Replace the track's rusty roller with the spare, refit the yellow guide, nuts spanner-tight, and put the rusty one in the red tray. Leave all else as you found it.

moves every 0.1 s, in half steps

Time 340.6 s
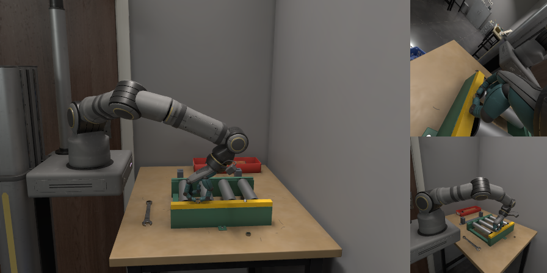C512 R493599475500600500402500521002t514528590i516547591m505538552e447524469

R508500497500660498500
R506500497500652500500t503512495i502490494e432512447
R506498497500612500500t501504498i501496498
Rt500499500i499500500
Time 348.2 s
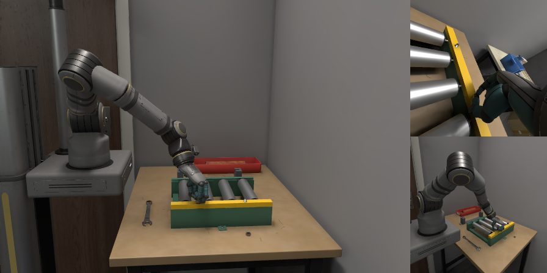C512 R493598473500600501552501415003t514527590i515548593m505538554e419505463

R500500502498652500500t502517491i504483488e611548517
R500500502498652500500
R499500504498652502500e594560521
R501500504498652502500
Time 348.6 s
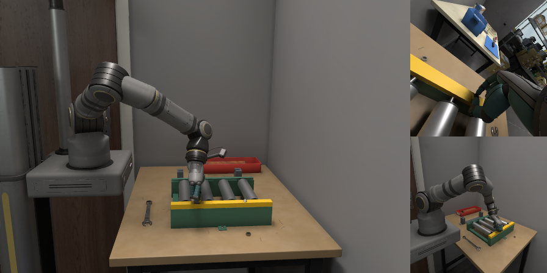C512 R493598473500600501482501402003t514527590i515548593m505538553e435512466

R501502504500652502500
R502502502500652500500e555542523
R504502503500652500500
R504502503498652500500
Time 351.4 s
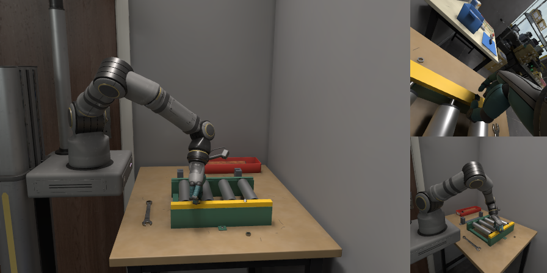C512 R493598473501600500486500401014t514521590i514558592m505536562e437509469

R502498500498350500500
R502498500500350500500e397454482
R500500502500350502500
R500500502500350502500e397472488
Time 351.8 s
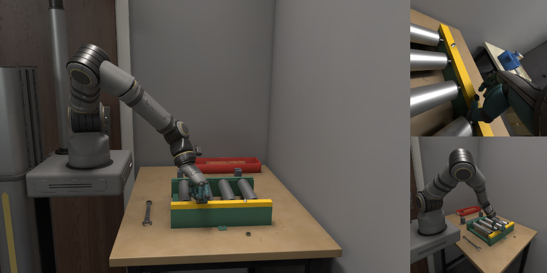C512 R493598473500600500563500423014t514521590i514558592m505536562e422501467

R500500500500350500500
R500502500500354500500
R502502498500358498500
R508496499501360496500e555450570
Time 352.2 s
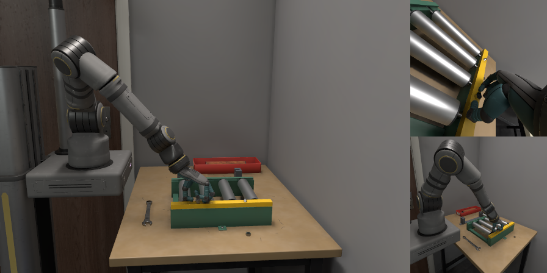C512 R493599474498600500598502483014t514521590i514558592m505536562e413496469

R510490499503358496500
R506490501502354498500
R498494502502352502500
R494500501499352504500
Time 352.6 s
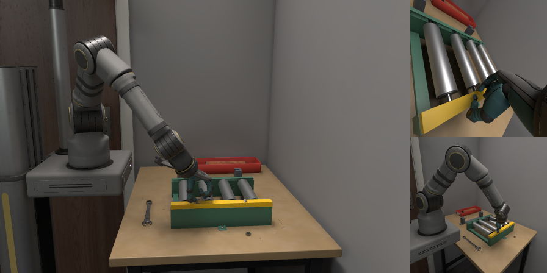C512 R495598474501600500575499566014t514521590i514558591m505536562e424494475

R494502501499352504500
R494502501500352502500
R496502501500352502500
R496500501500352502500
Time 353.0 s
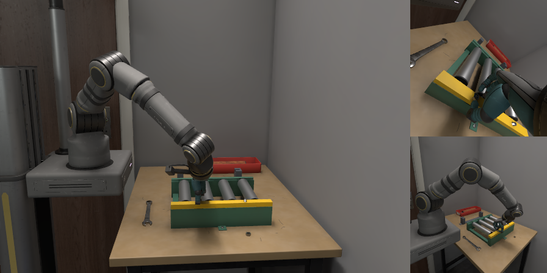C512 R494598474501600500502500600014t514521590i514558591m505536562e435505471

R498500502500352502500
R498498502500372502500
R500498502500414502500
hold
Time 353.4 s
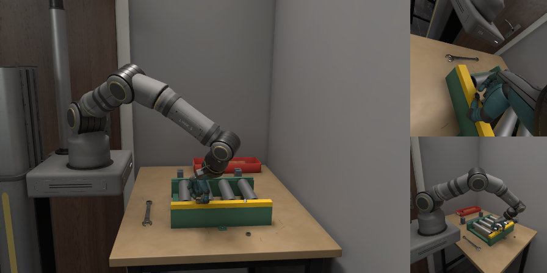C512 R494598474500600500441500581014t514521590i514558591m505536562e445513473

hold
hold
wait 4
R498500502
hold
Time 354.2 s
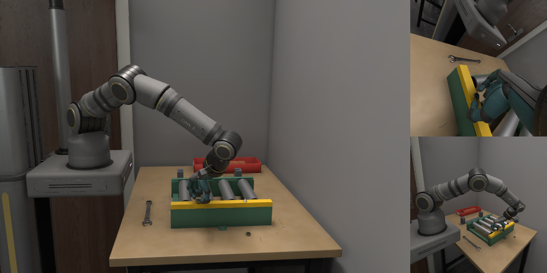C512 R494598474500600500439500579014t514521590i514558591m505536562e446514474

hold
hold
hold
Rt500504500i500495500
R502498500500498500500
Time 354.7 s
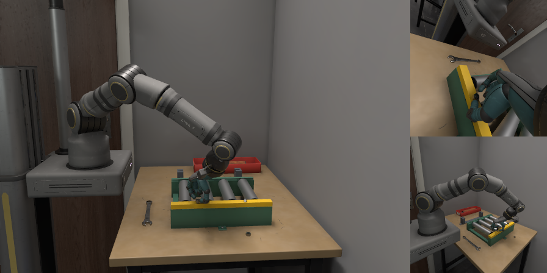C512 R493598474500600500439500579011t514522590i514556592m505536562e446513474

Rt501504500
R500500500500500500500t501503500i501495500
R500500500500504500500i501495500
Rt500502500i501495500
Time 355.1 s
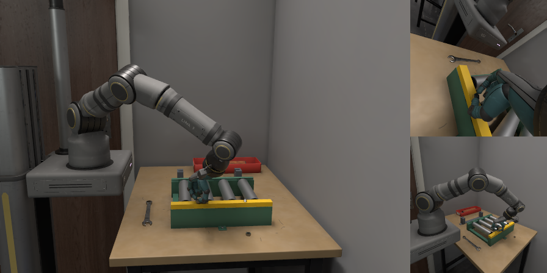C512 R493598474500600500439500579005t515526590i515550592m505536562e446513474

R500500500500504500500t500502500i501495500
R500500500500504500500t500503500i500497500
R500500500500504500500t500501499i500497498
R500500500500508500500t500508496i501492495m500500498
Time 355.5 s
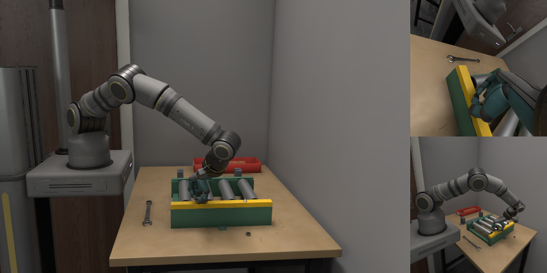C512 R493598475500600500441500581003t515527590i515548592m505536562e446513474

R502500500500526500500t502514492i503486490m500500497
R502500498500550500500t502516491i504485489
R502500498500586500500t502517491i504483489m500500497
R502500498500616500500m500500497
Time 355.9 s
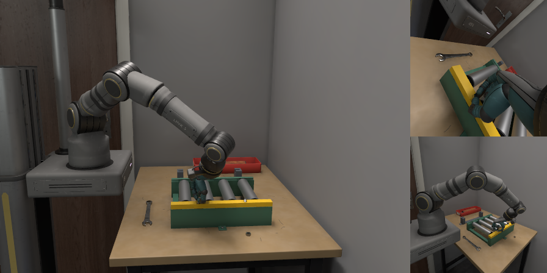C512 R494598474501600500467500594003t515527590i515548592m505536559e443511472

R502500498500636500500
R503500496502646500500m500500497
R501500496502648500500
R501500496502650500500
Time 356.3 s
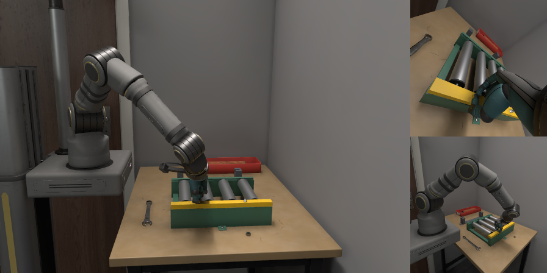C512 R494598474501600500544500590003t515527590i515548592m505537555e432502471

R500500498502650500500i504483488m500500498
R500500498502650500500
R500502498502650500500
R496504499501648504500e423502470
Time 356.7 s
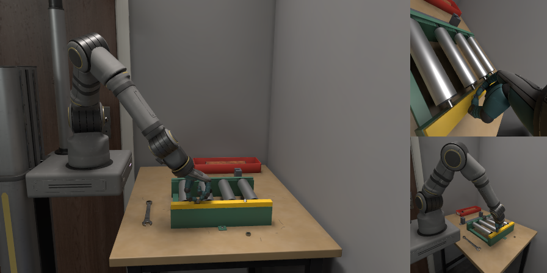C512 R494598473502600500596498528003t515526591i515547592m506537554e421493475

R494504499501648504500t502519490m500501499e427534440
R494502499501648504500
R496500501500648500500e506550454
R496500501498648498500
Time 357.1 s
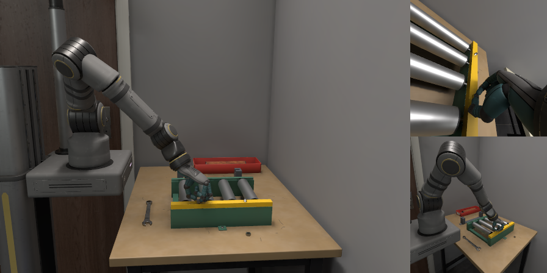C512 R493598473499600500591501458003t515527590i515548592m505537553e414497467

R498500502498648498500e584542493
R497500504498648498500
R499500504500650500500e606548510
R499500504500650500500
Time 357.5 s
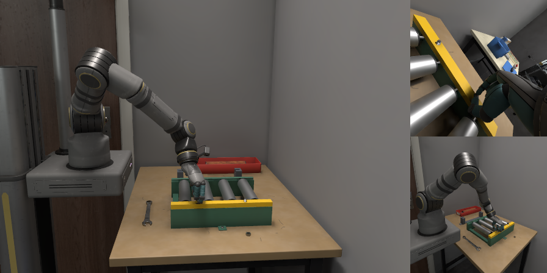C512 R493598473500600500521500402003t516527591i515548592m505537553e427503467

R499502504500650500500e593560514
R501502506498648500500
R501502506500648500500
R501502504500648500500e557564510
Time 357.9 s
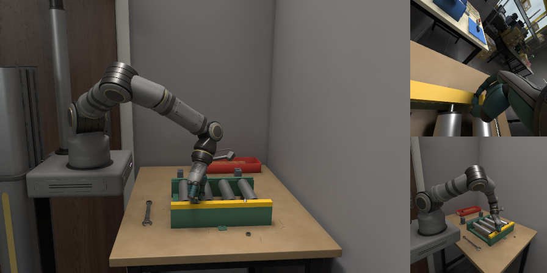C512 R492598474501600500443500418003t516527591i515548592m505537553e441512470

R503502504500648500500
R503502504500648500500
R504502503500648500500
R504502503500648500500
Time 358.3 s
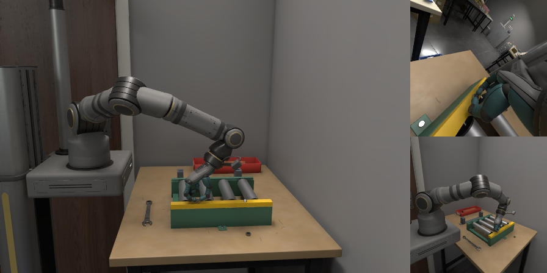C512 R493598474500600500401500486003t516527591i515548592m505537553e446521470

R506502503500650500500e488538472
R506502501500650500500e467534459
R504502499500650500500
R504502499502642500500t500514493i503487491
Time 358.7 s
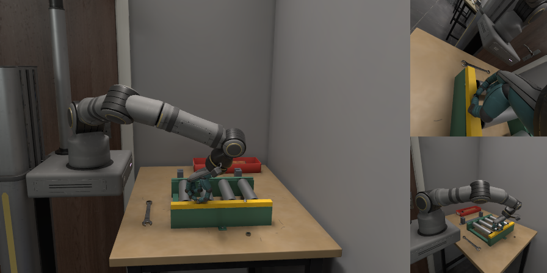C512 R493598475500600500416500554003t516527591i515548592m505537553e443526465

R504502499502602500500t500505498i501495498
Rt500499500i500501500
Rt501498500
R502502500498500500500t501497500i500502500
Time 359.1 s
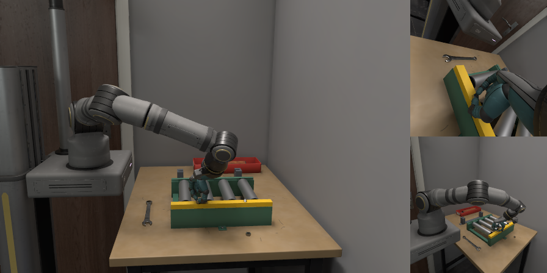C512 R493598475500600501448499585005t515526591i515549592m505537553e437526460

R500502500498476500500t501497500i500503500
R500500500498450500500t500495500i499508499m500500501
R500500500500414500500t499494500i499510499m500499505
R498500500500384500500t499497500i499507499m500500505
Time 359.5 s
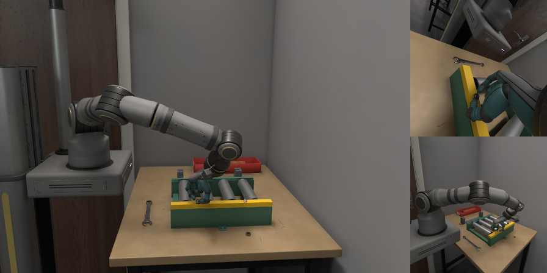C512 R493598474500600500425500566014t515520591i514557592m505537556e440526463

R498500500500364500500t499499500m500500505
R498498500500354500500m500500505e534486533
R498498500500352500500
R500498500500350502500m500500503
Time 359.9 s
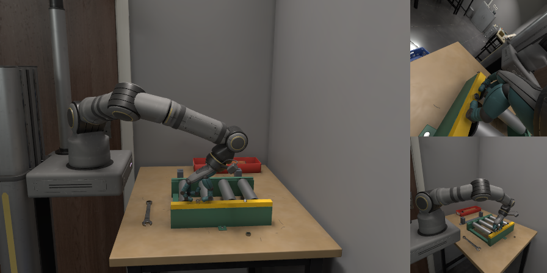C512 R493599474501600500400501493015t515520591i514559591m505537561e446525468

R500498498500350500500
R500498498498350500500e477450503
R498498498498352500500
R500498498498352500500
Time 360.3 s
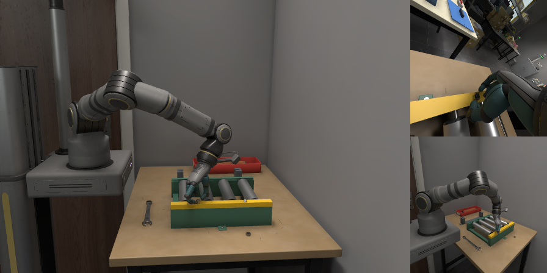C512 R493598474501600500437501422015t515520591i514559591m505537562e443517469

R500498498500352502500e437442486
R500500498500350502500
R500500498500350502500e410448478
R500500500500350500500
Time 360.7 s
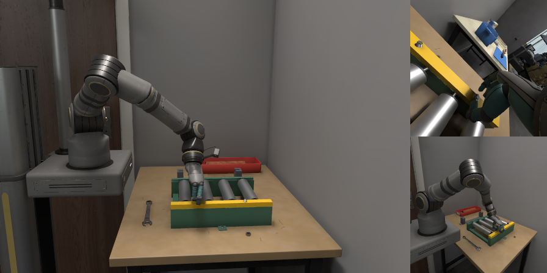C512 R493598473500600500515500401015t515520591i514559591m505537562e433508467

R502498500500352500500e391458482
R500500500500352500500
R502500500500350500500e398474491
R500500500500352500500
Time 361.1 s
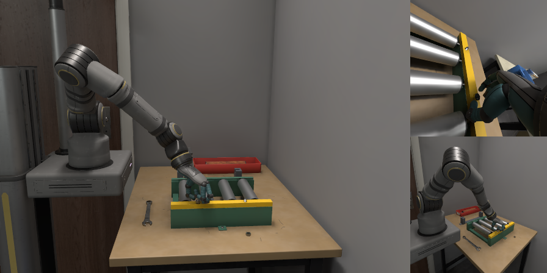C512 R493599473499600500576501435015t515520591i514559591m505537562e416502464

R500500500500362500500
R502500500500374498500
R508496499501380496500e568442582
R512492500503374494500e584466566
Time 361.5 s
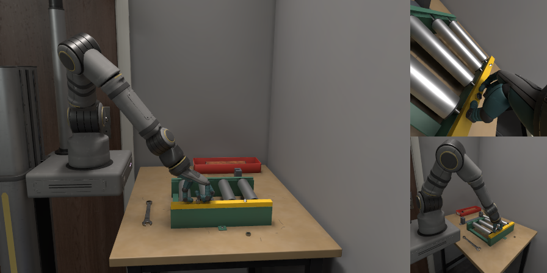C512 R494599474500600499599500512015t515520591i514558591m505537562e416494472

R508490499502364498500i500500501
R500494500502356502500
R494498501499352504500
R494502501499350504500
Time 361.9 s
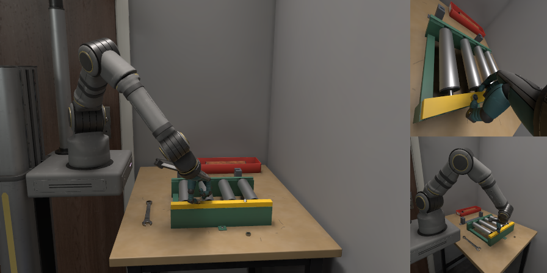C512 R494598474501600500562500579015t515520591i514558592m505537562e427496475

R494502501500350502500
R494502501500352502500
R496500501500352502500
R496500501500352502500
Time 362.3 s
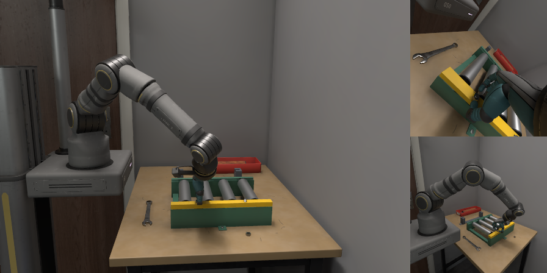C512 R494598474501600500484500599015t515520591i514558592m505537562e438507472

R498500502500368502500
R500500502500412502500
R500498502500454502500
hold
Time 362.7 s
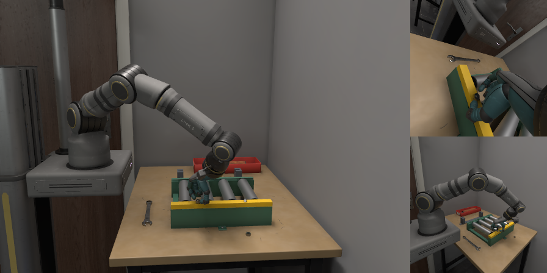C512 R493598474500600500439500580015t515520591i514558592m505537562e446513475

hold
hold
R500500500500506500500t499502500i500498500
R500500500500512500500t500505500i501495500
R500500500500512500500
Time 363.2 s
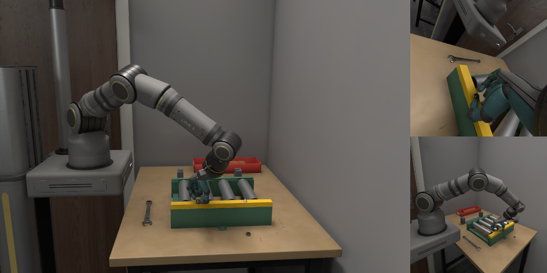C512 R493598474500600500440500580012t514522591i514556592m505537562e447513475

R502498500500510500500i500495500
R502498500500506500500t500502500i500495500
R502498500500506500500t500502500i500495500
R500500500t500502500i501495500
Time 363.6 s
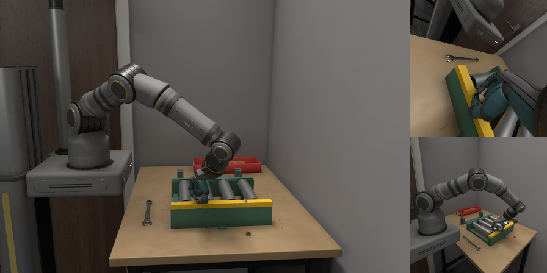C512 R494598474500600500444500583005t515526591i515550592m506537562e446513474

R500500500500504500500t500503500i501495500
R500500500500504500500t500503500i500500499
R500500500500508500500t500502499i500496498
R500500500500526500500t501508495i502490494m500500498
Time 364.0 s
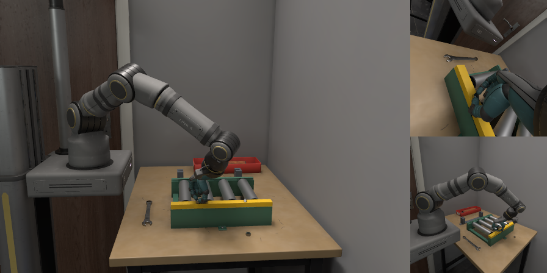C512 R493598474500600500446500584003t515527591i515549592m506537562e446513474

R500500500500550500500t501505496i502492496m500500497
R502500498500588500500t501507497i502491496
R502500498500620500500t501508496m500500497
R501500496500644500500t501509496i500491495
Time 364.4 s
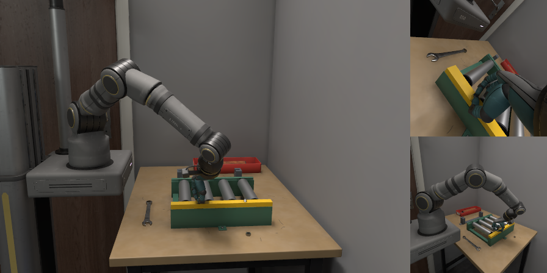C512 R494598475500600500482500598003t515527590i517547592m506537559e440508472

R501500496500656500500t501510495i500490494m500500498
R501500496502660500500
R501500496502660500500t501512495i502489494m500500498
R501500496502660500500
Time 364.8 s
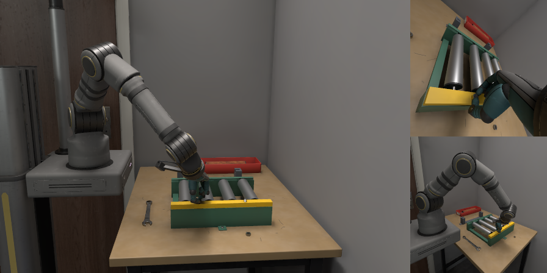C512 R494598474501600500562500578003t515526590i516547592m506537557e428497473

R499502496502658500500t502513494i502488493
R494506499500646502500t502515493
R492508499499634504500e410534436
R492506499501628506500e428560420
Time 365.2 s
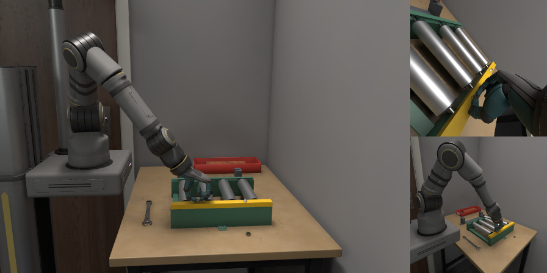C512 R494598473501600500600499507004t514526591i515547592m506537556e416493472

R494502499502636502500t503516492i503487492m500500499e469566431
R496500499500646498500t503515493i504484490
R498500500499654496500e571548479
R498500502498658498500t502516492i504483488m500501499
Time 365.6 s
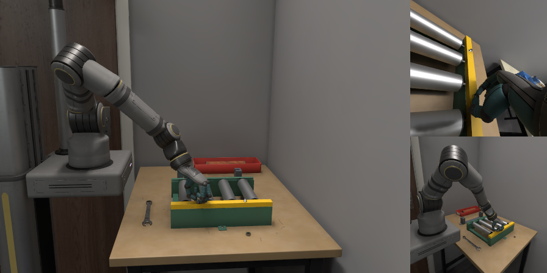C512 R493598473499600501577501436003t515527590i515548593m506537555e416502464

R498500502498658498500e614546509
R497502504498658500500t502517490i504482487m500500499
R499502504498658500500e604560520
R499502506500660502500
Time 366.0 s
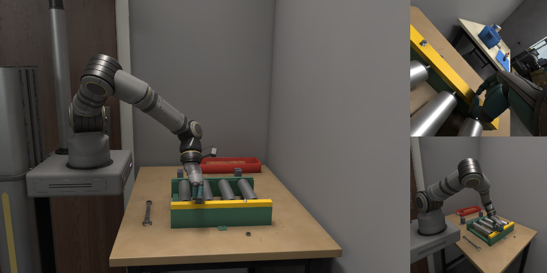C512 R493598473501600500500500400003t514527590i516548593m506537554e433509466

R501502506500660500500
R501502506500660502500e565566515
R503502506500658500500
R503502504500658500500e535570497
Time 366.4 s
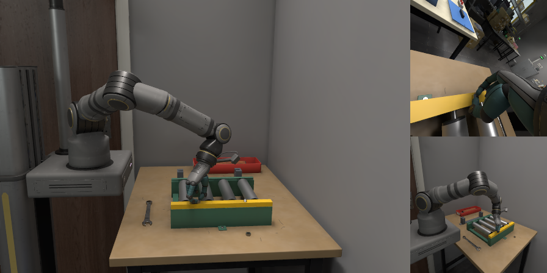C512 R492598474500600500423500436003t514527590i516548593m506537554e444519469

R503502504500658500500
R506502503500658500500
R506502503500658500500
R506502501500660500500e467528463
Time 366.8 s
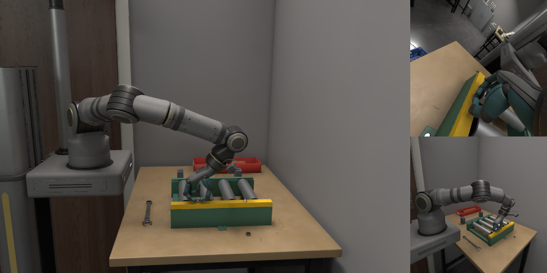C512 R493598474501600500401501517003t514527590i516548593m506537554e445527467

R506502501502660500500
R504502499502642500500t501511495i502488493m500500499
R504502499502596500500t500502499i500498499m500500499
Rt500499500i500501500m500500501
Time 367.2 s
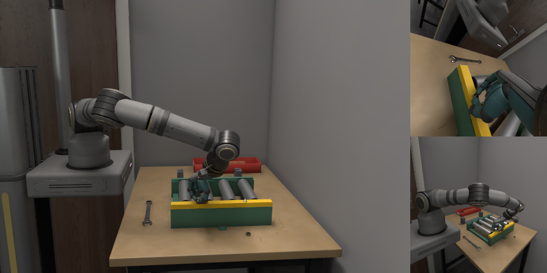C512 R493598475500600500442500581003t514527590i516548593m506537553e437528460

R502502500500516500500t501498500i500502500m500500501
R502502500500494500500t501497500i500503500
R502502500500470500500t500496500i500503500
R500500500500440500500t499493500i499509499m500500502
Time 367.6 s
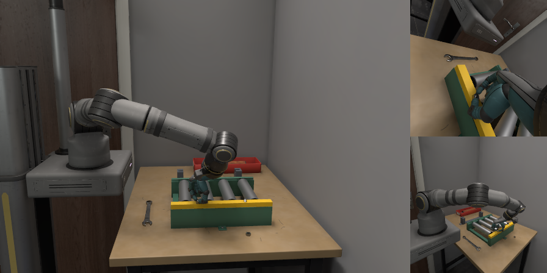C512 R493599475500600500444500583007t515524590i516551593m506537554e437528460

R498500500500404500500m500500505
R498500502500376500500t500498500i499506499
R500500502500360500500m500500505
R500498500498354500500m500499504e533468539
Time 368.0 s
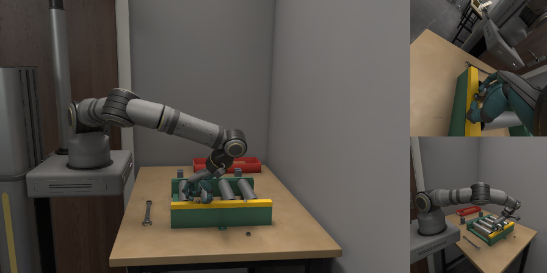C512 R493599475501600500407501537015t514520590i515558592m506537559e444528465

R498498498498352502500
R498498498498350502500
R498498498500350502500
R498498498500350502500
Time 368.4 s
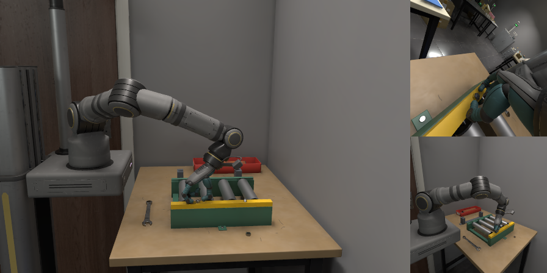C512 R493599474501600500410500457014t514520590i514558592m506536562e446521469

R500498498500352500500
R500498498500352500500e445442489
R500498498500352500500
R500498498500350502500
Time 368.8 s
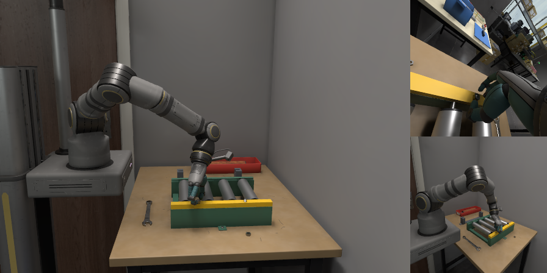C512 R493599474501600500470501405014t514520590i514558592m506536562e438512468

R500498500498350502500e410446482
R500500500498350502500
R500500500500352500500e392462480
R502500500500350500500
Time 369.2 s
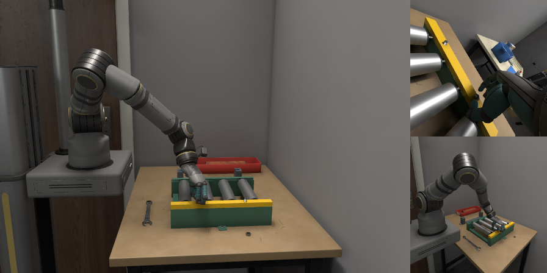C512 R493599473500600500550500413014t514520590i514558592m506536562e424503466

R502500500500350500500e404474491
R502500502500354500500
R500502502502360500500
R504500499502368498500
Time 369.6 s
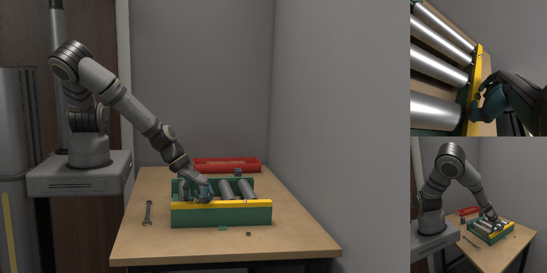C512 R493599474498600499597501476014t514520590i515558591m506536562e412498467

R508494499503366496500e573456572
R510492497503362494500e577490542
R504494499500356498500e568524507
R496498499500352502500
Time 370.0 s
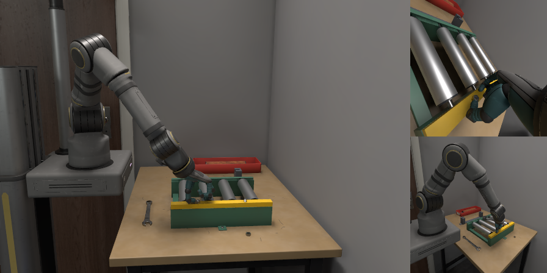C512 R495599474502600500587498549014t514521590i514558591m506536562e423494475

R494500501499352504500
R496500501499352504500
R496500501499352504500
R496500501498352502500
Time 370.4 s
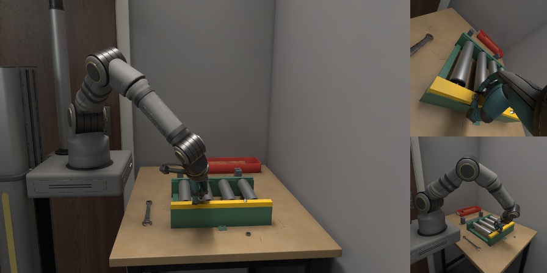C512 R494599474501600500523500597014t514521590i514558591m506536562e434503471

R496500501498352502500
R498500502500356502500
R500500500500392502500
hold
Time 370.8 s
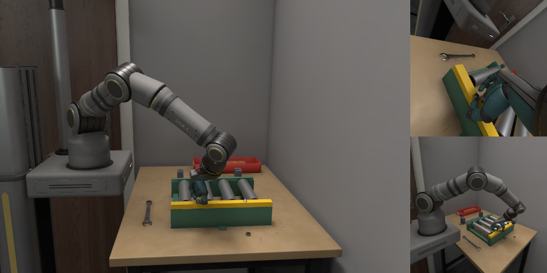C512 R493599474501600500454500589014t514521590i514558591m506536562e445513474

R500498500500474502500
hold
hold
hold
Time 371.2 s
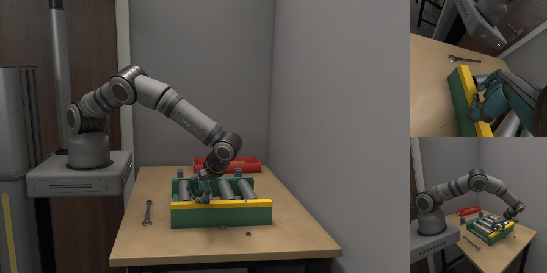C512 R493599474500600500438500579014t514521590i514558591m506536562e447514474

R500500502500502500500t500505500i500495500
hold
R500500500500504500500i500495500
R500500500500504500500i500495500
